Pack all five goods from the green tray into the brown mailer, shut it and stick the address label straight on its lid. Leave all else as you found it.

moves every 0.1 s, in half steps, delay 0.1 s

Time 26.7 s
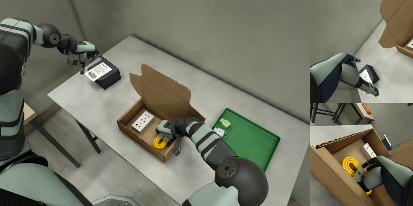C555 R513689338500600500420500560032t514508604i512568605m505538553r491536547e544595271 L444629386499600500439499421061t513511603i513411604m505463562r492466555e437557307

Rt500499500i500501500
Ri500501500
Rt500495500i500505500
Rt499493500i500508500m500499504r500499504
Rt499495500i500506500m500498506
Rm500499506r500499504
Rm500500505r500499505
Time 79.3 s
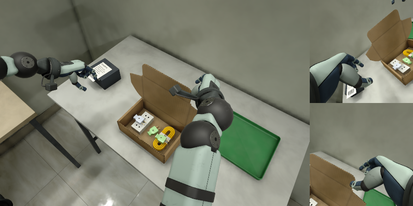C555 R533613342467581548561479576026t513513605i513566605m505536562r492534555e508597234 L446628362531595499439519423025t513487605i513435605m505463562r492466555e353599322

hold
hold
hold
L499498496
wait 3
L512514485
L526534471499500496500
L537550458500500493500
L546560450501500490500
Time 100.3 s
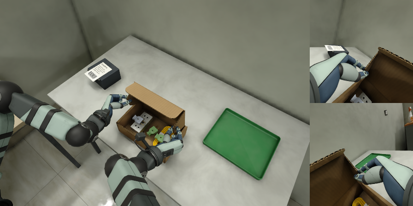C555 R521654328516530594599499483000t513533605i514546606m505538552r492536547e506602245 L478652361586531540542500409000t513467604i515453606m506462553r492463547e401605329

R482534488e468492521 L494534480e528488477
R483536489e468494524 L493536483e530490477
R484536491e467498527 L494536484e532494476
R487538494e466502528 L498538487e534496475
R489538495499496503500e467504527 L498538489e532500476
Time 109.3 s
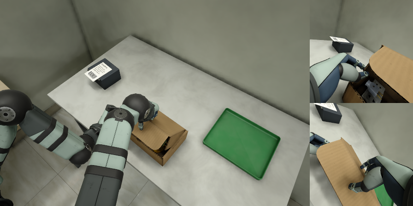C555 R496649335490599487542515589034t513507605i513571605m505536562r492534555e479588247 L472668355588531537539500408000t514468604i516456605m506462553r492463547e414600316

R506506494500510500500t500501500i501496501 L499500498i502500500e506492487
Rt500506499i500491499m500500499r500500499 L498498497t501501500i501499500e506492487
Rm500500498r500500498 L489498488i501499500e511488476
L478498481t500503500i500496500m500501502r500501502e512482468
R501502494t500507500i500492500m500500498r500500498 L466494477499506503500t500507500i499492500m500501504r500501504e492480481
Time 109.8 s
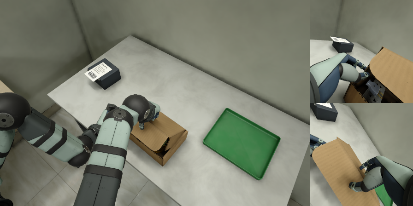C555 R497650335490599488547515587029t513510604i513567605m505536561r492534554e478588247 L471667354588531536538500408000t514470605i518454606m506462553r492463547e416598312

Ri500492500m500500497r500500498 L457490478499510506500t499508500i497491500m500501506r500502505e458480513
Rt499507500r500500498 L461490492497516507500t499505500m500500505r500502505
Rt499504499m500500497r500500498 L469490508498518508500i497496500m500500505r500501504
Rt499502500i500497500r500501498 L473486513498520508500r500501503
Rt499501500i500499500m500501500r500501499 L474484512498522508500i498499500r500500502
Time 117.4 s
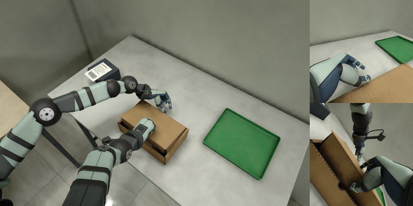C555 R497667334521594526546467583035t513506605i513571606m505536562r492534555e474586245 L517674366547570447436486425013t512479604i513443606m506463562r492466555e418627331

R497504499499508520500t501495501i500504501 Lt501515500i500490500
R497504499498508523500t502498500i500505500 L493494504t500516500
R497504499498510526500t501500500i500504500 L483486518t500515500
R497504499497508524500t500503501i500499500 L467474537504500499500
R497506499492506524500t499505501i500493501m500500498r500500499 L446462548508500497500
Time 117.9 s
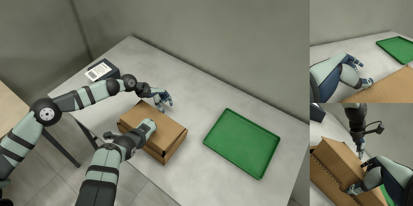C555 R496667334506597524557477579047t513498605i513578606m505536562r492534555e479586244 L515673368547570447436486424030t513490604i513433606m506463562r492466555e418628331

R496508498487506523500t500506501i500493501r500500498 L426454552513500494500t499500500
R496510498483504521500t500507500i500492500m500500497 L417456546519498492500t500494501
R499510498481500518500t500507500i500492500m500500497r500500498 L414458541521498491500t500492501
R499514498479498516500t500508501i500490501r500500498 L412458537522498490500t500494500
R499516498479500516500t500509501i501488501m500500497r500500498 L411462536523498492500
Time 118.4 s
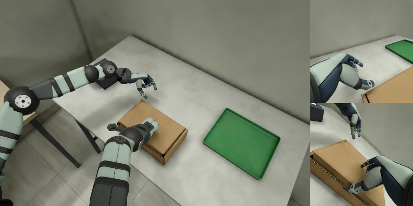C555 R496669334487599511562499578044t512501605i512578606m505537559r492534553e485589246 L494661383552575459437502423031t513491605i513432606m506463562r492466555e396615336

R499514498483500514500i501490500r500500498 L409468532523498492500
R499510496488500511500t500492499i500508499m500500505r500499504 L405472527525498491500
Rt500489498i500512498m500500505 L403476521525498491500
R498498494i500513498m500500505r500500504 L400482516527498489500
R502478499i500512498 L399492515528498488500
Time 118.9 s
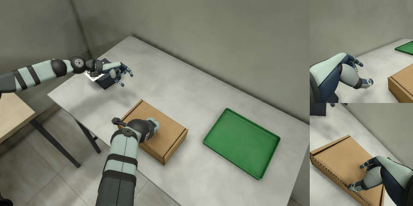C555 R495670333479598501562512578040t513502606i513574606m505536561r492533554e486591247 L470654391559577476439524424029t513489604i513432606m506463562r492466555e376609335

R516458502502500503500i500505499 L400496512528498488500
R540448502508500509500i500498501 L396494507528496488500
R563452501516502513500i500496501 L397494504528496488500
R577464504520504516500 L398496503527498489500
R584472507521502517500 L399500507528498491500e412548477
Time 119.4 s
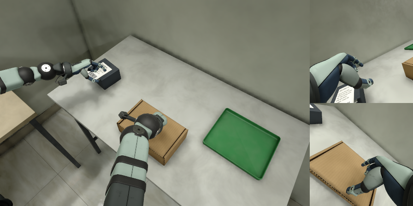C555 R505659335472595509562511578049t513498604i513582605m505536562r492534556e495591241 L439653395569572501446552434029t513489604i513432606m506463562r492466555e345613328

R584476507521502517500 L398506510529498490500e420558477
R577478507521502517500 L405522516528498488500e443554483
R561480505516502513500 L416542522528498488500e474548501
R544486502511502509500 L431552527525498491500e498540516
R519494499 L449552524519498492500e507542522
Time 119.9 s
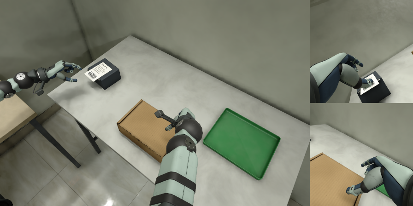C555 R524653338458587525562507578048t513498604i513581605m505536562r492534556e508599237 L414659401576562521454573450029t513489604i513432606m506463562r492466555e332626325

L467538515513498494500e504540517
R498498497 L483516504
hold
hold
hold
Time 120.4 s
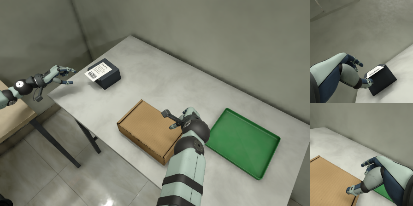C555 R525653338457587526562507578048t513498604i513581605m505536562r492534556e508599237 L408666404578557526457579455029t513489604i513432606m506463562r492466555e332631327

hold
hold
hold
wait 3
L502496496
R502500496
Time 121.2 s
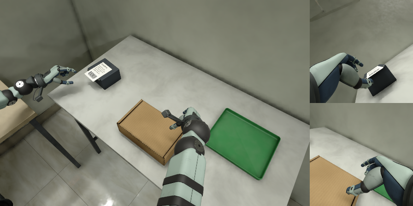C555 R525653338457587526562507578048t513498604i513581605m505536562r492534556e508599237 L408665404578557526457578455029t513489604i513432606m506463562r492466555e332631327

hold
hold
hold
Rt500504500i500497500 L514508500500502500500t500497500i500503500
Rt500506500i500495500 L532522505t500496500i500505500
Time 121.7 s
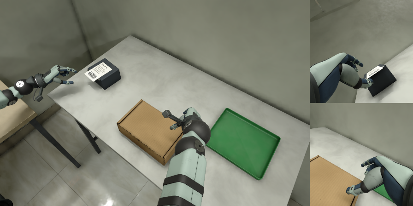C555 R526653338457587526562507578048t513498604i513581605m505536562r492534556e508599237 L409666404578557526457578455029t513489604i513432606m506463562r492466555e332631327

Ri500495500 L544532509500502500500t500496500i500505500
Rt500505500i500495500 L550532514502504499500t500496500i500506500
Rt500505500i500495500 L545522518t500496500i500506500
Rt500505500i500495500 L536512517t500496500i500506500
Rt500504500i500495500 L526502514t500496500i500506500
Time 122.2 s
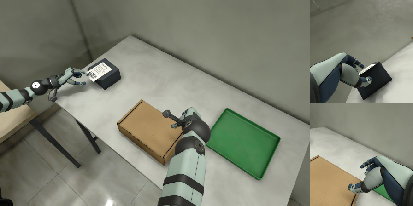C555 R526653338457587526562507578035t513507604i513572605m505536562r492534556e508599237 L421673409578557524456579457018t513483604i513442606m506463562r492466555e344637336

Rt500503500i500495500 L517498511t499496500i500507500
Rt500504500i500495500 L508498504t500496500i501507500
Rt500504500i500495500 Lt500496500i501507500
Rt500504500i500495500 L501496497t500496500i501507500
Rt500504500i500495500 Lt500496500i500502499
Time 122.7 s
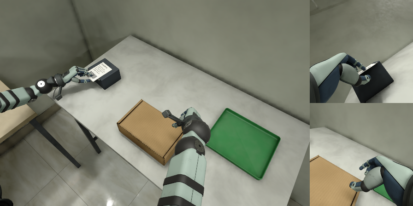C555 R526653338457587526562507578026t513512604i513565605m505536562r492534556e508599237 L424674411578557524456579457008t513477604i513450606m506463562r492466555e347638338

Rt500504500i500495500 Lt500496500
Rt500504500i500495500 Lt500495500
Rt500504500i500495500 Lt500495500
Rt500504500i500495500 Lt500495500
Rt500504500i500495500 Lt500495500i500499500
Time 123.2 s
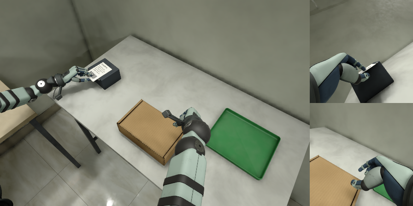C555 R526653338457587526562507578018t513517604i513558605m505536562r492534556e508599237 L424674411578557524456579457002t513472605i513450605m506463562r492466555e347638338

Rt500504500i500495500 Lt500495500
Rt500504500i500494500 Lt500495500
Rt500504500i500494500 Lt500495500
Rt500504500i501494500 L501494497t500498499i500503499
Rt500504500i501494500 L501484497t500494497i501507498m500500499r500500499
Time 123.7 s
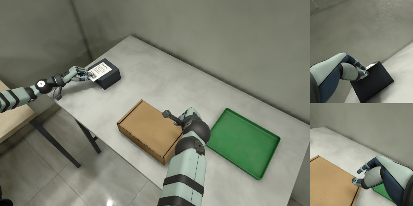C555 R526653338457587526562507578008t513522604i513550606m505536562r492534556e508599237 L424674411578557524456579457000t513466605i513449605m506463562r492466555e347638338

Rt500504500i501494500 L501468497t501491496i502511497m500500497r500500497
Rt500505500i501494499 L499448496
Rt499505500i500496499 L497428495i501508497m500500497
Rt500505500 L498410497t501492497m500500497r500500498
Rt500505500 L508406490r500500498
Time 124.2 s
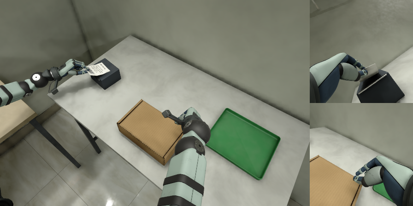C555 R526653338457587526562507578000t513529605i514542605m505536562r492534556e508599237 L424661411579557524456579457000t513463603i514454604m506463558r492466553e344632336

Rt500505500 L524416472498498501500m500500497r500500498
Rt500505500 L541434453497498499500r500500498
L556464436497496495500m500500498r500500498
Rt500506498i501494498m500500499r500500499 L565488428495496496500m500500498r500499498
Ri501494498m500500498r500500498 L568498426495496496500
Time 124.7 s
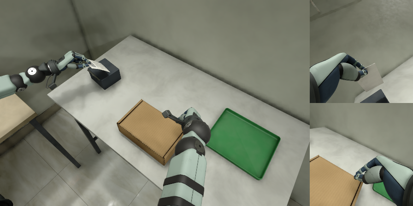C555 R526653338457587526562507578000t513534605i514543605m505536562r492534555e508599237 L436644399579556525459578453000t513462603i514454604m506463555r492466549e341619329

Rm500500497r500500497 L570496425495496496500e514482500
Rm500500497 L570496425495494496500t501493497i501508497m500499499r500499499
Rr500500498 L567496424495494496500
Rm500500498r500501498 L569496423495496496500
Rt501504499 L570496425497496495500
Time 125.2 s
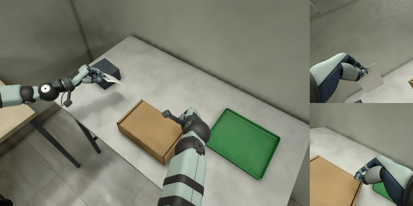C555 R526653338457587526562507578000t512534604i514543605m505536558r492534552e508599237 L455644379580554526465577447000t513462603i514454604m506462553r492465548e348612329

Ri501496499 L570498425497496495500r500499499
L568498426494496494500
L568498426494496494500
L568496426495496496500
Rt500504498 L570498425496496498500
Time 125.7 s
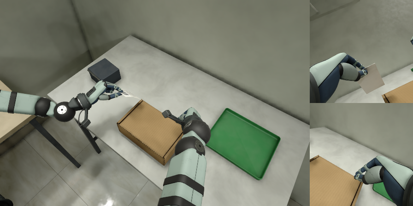C555 R526653338457587526562507578000t513533605i515542605m505536558r492535551e508599237 L473644361581552527470576443000t513462603i514454604m506462553r492464547e362606331

L569502427498496497500
L572506431e588494494
L569508437499500498500
L558508449
L540506463
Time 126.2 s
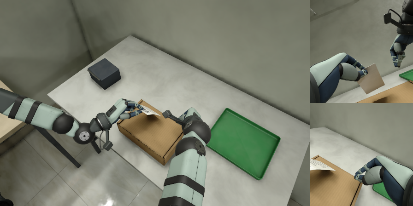C555 R526653338457587526562507578000t512533604i515542605m505536558r492535551e508599237 L492645343582551528473576441000t513462603i514454604m506462553r492464547e385601329

L517502482
L501500494
hold
Rt500504499
L499498498
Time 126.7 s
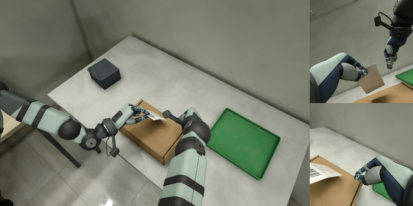C555 R526653338457587526562507578000t512533604i515542605m505536558r492535551e508599237 L496646340582551528473576441000t513462603i514454604m506462553r492464547e392603329

hold
hold
Ri501497499
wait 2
Ri500498499 L497500499
hold
Rt501504498i500500499 Lt501494498
Rt500503499i500501500m500500501r500499501
Rm500500502r500499502
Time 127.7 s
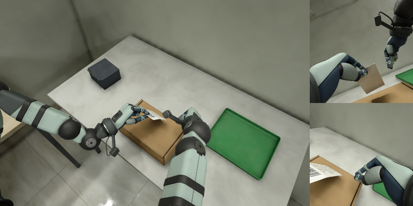C555 R526653338457587526562507578000t512532604i515541605m505536558r492535551e508599237 L496646340582551528473576441000t513463603i514454604m506462553r492464547e391603329

Rt500505499i500500499m500500501
hold
Rt500504499i500501500
hold
Ri500502500m500500501
hold
Rt501503499
Rr500500501
Ri500501500
hold
hold
Rr500500499
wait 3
Lt502494498
hold
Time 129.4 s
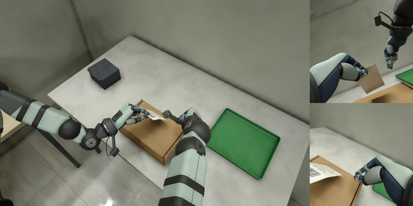C555 R526653338457587526562507578000t512532605i515541605m505536560r492534553e508599237 L496646340582551528473576441000t513463603i514454604m506462553r492464547e391603329

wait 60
Ri500501500
hold
hold
hold
hold
hold
hold
hold
hold
hold
hold
hold
hold
hold
hold
hold
hold
hold
hold
hold
hold
hold
hold
hold
hold
hold
hold
hold
hold
hold
hold
hold
hold
hold
hold
hold
hold
hold
hold
hold
hold
hold
hold
hold
hold
L501506497506498501500
L505516497512496504500
L507524496516496506500
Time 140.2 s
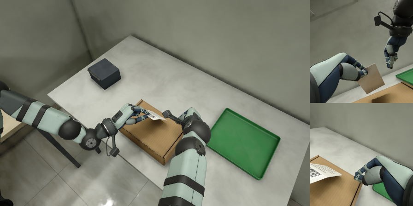C555 R526653338457587526562507578000t512532605i515541605m505536560r492534553e508599237 L496647340581551529473577442000t514463603i514454604m506462553r492464547e392603329

L506528494515498504500
L500530493511498502500
R494500499 L496530493
R486508507 L493532493
R474518515 L492530491
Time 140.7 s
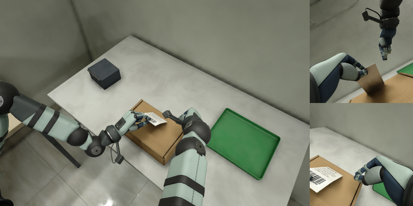C555 R526653338457586526562507578000t512532605i515541605m505536560r492534553e508599237 L497655339579550536471582450000t514463603i514454604m506462553r492464547e402602325

R462528523 L491530489
R456534527 L491530487
R452538529 L491530487
R452538529 L491528489
R460534527 L492522491
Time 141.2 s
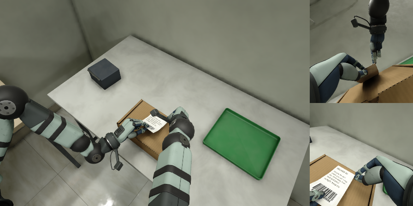C555 R514663346457587526562507578000t512532605i515541605m505536560r492534553e505602245 L495664336579550536471582450000t514463603i514454604m506462553r492464547e411602321

R470534520 L494518492
R478530514 L495510496
R484526508 L498502497
R489518505
R492516503
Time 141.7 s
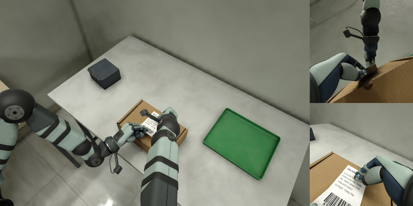C555 R508671350458587527562507578000t513532604i515541605m505536560r492534553e503605250 L494668335579550536471582450000t513463603i514454604m506462553r492464547e413603320

R494516502t500506497i501498498
Rt500509496i501495497m500500498r500501498
R493514500t500511496i501493497m500500497r500500498
Rt500511496i501494497r500500498
Ri501495497m500500497r500500498
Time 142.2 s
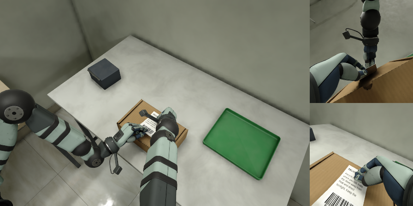C555 R508671351458586527562506578000t512532604i517539604m505537558r492534551e503605250 L494667335579550536471582450000t513463604i514454604m506462553r492464547e413603320

Ri500496497r500500498
Rt501510496i500496497m500500498r500500498
Ri500497497m500500498r500501498
Lt502495498i501506498
R497516499i499497497m500501498r500501499 L498498501t500498499i500502499
R498516501t500508497i498497498r500501499 L499498503t500501500i500499500
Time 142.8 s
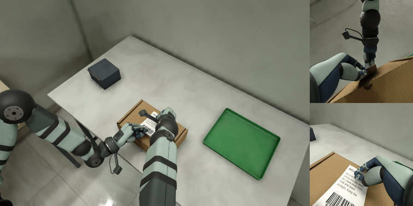C555 R507671351457586527562506578000t513534602i520540604m505537554r492535548e503605251 L494667335579550536471582450000t513463604i514454604m506462553r492464547e413603320

R498518501 L499496503
Rt499507497 L501494504t500501500i500499500
R497520499 L502492506t500501500i500499500
R497522499t499506497 L502492506t500503500i499497500
L501494504t500505500i500496500
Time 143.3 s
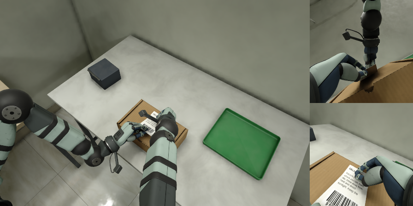C555 R507671351457586527562506578000t513535602i518542604m505538553r492536547e503606251 L494666336579550536471582450000t513465604i514453604m506462553r492464547e412603320

L501496504t500505500i500497500
Ri500495498 Lt500504500i500499500
Rt499505498 Li500501500
Rt498505498 L498500497498500501500
Ri499496498 L493500493497500502500
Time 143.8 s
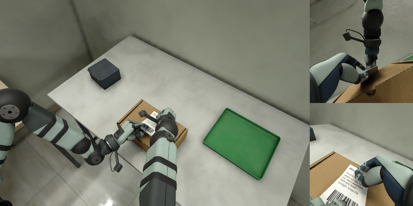C555 R507672350457586527562506578000t514535601i520541604m505538553r492536547e503606251 L495665336579550536471582450003t513471604i514450604m506462553r492464547e411603321

Rt498505498 L488500489495500503500
L484498484495500503500t501498499
L482496481495502503500
Ri499497498 L484496479495502503500t502497499
Rt497505499i498495498 L487496480
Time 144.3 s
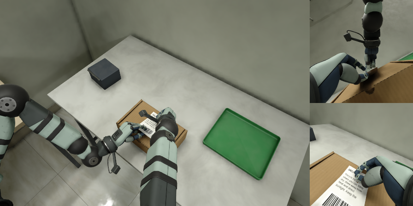C555 R507672351457586527562506578000t515535600i520541604m505538553r492536547e503606251 L492666334577553535469579447002t511471604i514450604m506462553r492464547e406605326

Rt498507499i498494498 L487496484497500502500t504498499
R501518497t498507499i497493497 L491498487t504498499
Rt499508499i498492497
Rt499508499i498491497 L499498498t500504501i499498501m500502503r500501504
Ri498490496 Lt498506502i499497501m500501503
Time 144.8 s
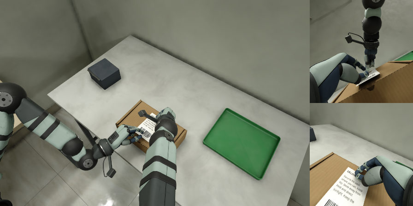C555 R507671351457586527562506578000t514537602i519542605m505538553r492536547e503606251 L490665331576555533468577445000t514468603i514450604m506462553r492464547e401609331

Rt499508498 Lm499501506r500501504
Ri497489496 Li500498500m499500505r500501504
Rt499509497 Lt500502500i500499500m500500503r500501504
Ri499488495 Lm500500502r500501504
Lm500500502
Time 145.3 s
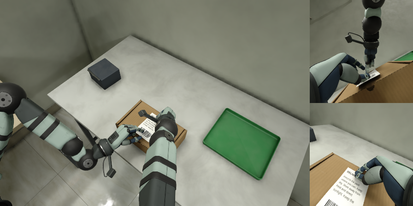C555 R507671351457586528562506578000t514537603i517543606m505538553r492536547e503606251 L490665331576555533468577445006t512474605i513447605m505464559r492466553e401609331

Rt500510498i499488495
L501502502m500500502
Rt499510497 L502502503
hold
hold
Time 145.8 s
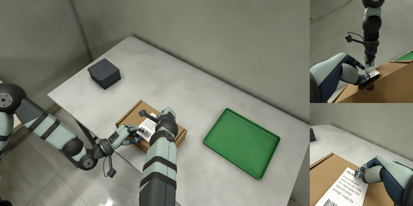C555 R507671351457586528562506578000t515537604i518543606m505538553r492536547e503606251 L490665331576555533468577445007t513475604i513446605m505464562r492466555e401609330

hold
R499502498t499509496 L500488507494508502500
R497484495 L498476516488514503500
R489474481t499505498i498492497m500501499r500501499 L493462522483520504500
R479472466t501500499i498497498m500500501r500500501 L485450524480522506500
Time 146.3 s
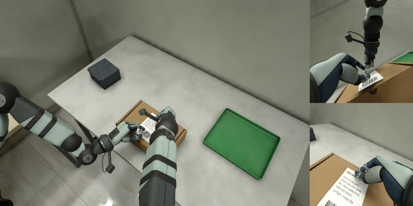C555 R507670351457587526562507578000t511538603i518542605m505538553r492536547e503605250 L491663333577558526464574444007t513475604i513446605m505464562r492466555e400601325

R474486455i499497499m500499502r500499502 L466444535481516511500e429452473
R474504457i500497499m500499503r500498503 L446456553479510516500e414466483
R483518475m500499503 L436466562481502522500e415474480
R496524491r500499502 L431474563484496523500e424480476
R501524497r500500501 L428474562485494524500
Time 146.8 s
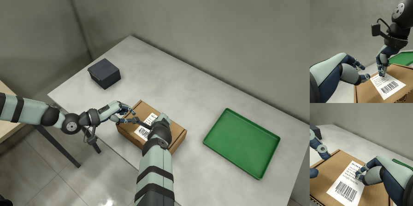C555 R502669342458587527562507578000t511535603i516543605m505537555r492535549e503598243 L480652344572570505449557436007t513475604i513446605m505464562r492466555e381587315

R501518497m500500501r500500501 L431476558485496524500
Rt501504498i500496498 L441478549487496521500
R499512498t501508497i501492496 L455484540491496516500
Rt501508497i502490496m500501498r500501498 L477492523497498509500
R499508498i502492496m500500498 L494498506
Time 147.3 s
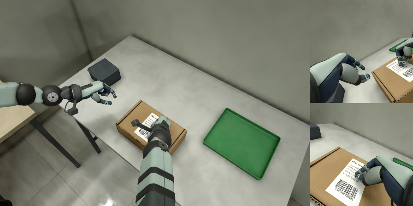C555 R502671342458586527562506578000t512535603i516541605m505537557r492535551e504600243 L462646359557582498443538427007t513475604i513446605m505464562r492466555e367584309

R499496498i500494497m500500498
R498482497i498496498m500500498r500501498 L501500497500500500500
R488472486t501503498i498501500m500500498
R478476471t501498500i498505502m500501499r500500499
R473490463m500500501r500499501
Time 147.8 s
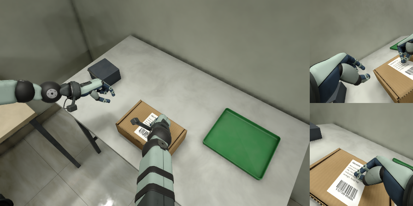C555 R501668341457587526562507578000t509537602i518537603m505537554r492536548e503598242 L461646360556583498442537427007t513475604i513446605m505464562r492466555e366584309

R474504465m500500502r500499502 L501498497
R484516479m500500503r500499503
R494524492m500500502
R499526498t502500500m500500502
R499520498
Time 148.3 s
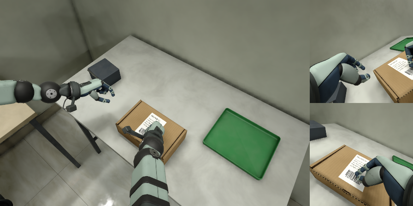C555 R496670334457587526562507578000t509535602i517541605m505537556r492535550e503595238 L461646360556583498443537427007t513475604i513446605m505464562r492466555e366584309

R501512497t502502500i500498499
R501512497t502505498i501494497m500500499
Rt502506498i502492496m500500498r500501498
Ri501494497
Rt501505498m500500498
